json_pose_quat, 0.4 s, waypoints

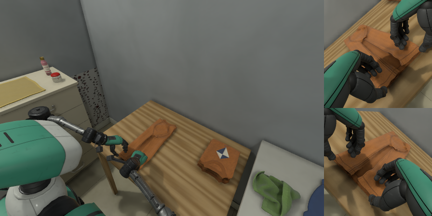R 449 -54 40, 3 17 -98, 94 34 9, 34, tips 15 23 125, 21 71 125, 4 71 125, -13 72 122, -27 74 110. L 447 61 42, 3 -17 -98, -94 34 -9, 33, tips 15 -23 124, 21 -71 125, 4 -70 125, -13 -72 121, -28 -74 110. Base. Camera 154 -438 812, 63 46 -63, 61 -79 3
{"right": {"position": [0.449, -0.054, 0.040], "rotation": [0.037, -0.571, -0.816, -0.080], "gripper": 0.034, "thumb": [0.015, 0.023, 0.125], "index": [0.021, 0.071, 0.125], "middle": [0.004, 0.071, 0.125], "ring": [-0.013, 0.072, 0.122], "little": [-0.027, 0.074, 0.110]}, "left": {"position": [0.447, 0.061, 0.042], "rotation": [0.036, 0.568, -0.818, 0.081], "gripper": 0.033, "thumb": [0.015, -0.023, 0.124], "index": [0.021, -0.071, 0.125], "middle": [0.004, -0.070, 0.125], "ring": [-0.013, -0.072, 0.121], "little": [-0.028, -0.074, 0.110]}, "base": [0.000, 0.000, 0.000]}

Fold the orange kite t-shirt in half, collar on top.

{"right": {"position": [0.451, -0.055, 0.018], "rotation": [0.040, -0.572, -0.816, -0.072], "gripper": 0.035, "thumb": [0.015, 0.022, 0.125], "middle": [0.004, 0.072, 0.125]}, "left": {"position": [0.450, 0.061, 0.020], "rotation": [0.040, 0.569, -0.818, 0.074], "gripper": 0.035, "thumb": [0.015, -0.022, 0.124], "middle": [0.004, -0.072, 0.125], "ring": [-0.013, -0.072, 0.122]}}
